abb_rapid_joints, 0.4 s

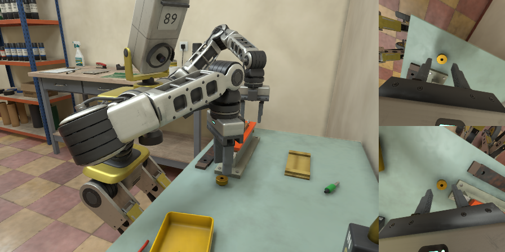R joints 116 61 -92 117 -69 102 -155, 359 -245 907, 0 0 -100, -55 84 0, 47. L joints 144 29 -129 109 -47 73 152, 383 125 907, 0 0 -100, 100 9 0, 49. Torso joints 226. Base. Camera 466 -777 1197, -32 89 -34, 94 33 -1
T_ROB_R: MoveAbsJ [115.8,61.1,-92.3,117.3,-69.2,102.0,-155.1], vmax, fine, tool0;
T_ROB_R: g_MoveTo 47.3;
T_ROB_L: MoveAbsJ [143.7,28.7,-128.9,108.9,-47.4,72.8,152.3], vmax, fine, tool0;
T_ROB_L: g_MoveTo 48.9;
Set_torso [225.5];
Set_base [0.0,0.0,0.0];

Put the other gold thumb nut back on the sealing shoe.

T_ROB_R: MoveAbsJ [112.4,62.4,-93.5,119.8,-72.7,98.9,-154.8], vmax, fine, tool0;
T_ROB_L: MoveAbsJ [141.2,28.1,-130.5,111.0,-50.2,68.5,153.9], vmax, fine, tool0;
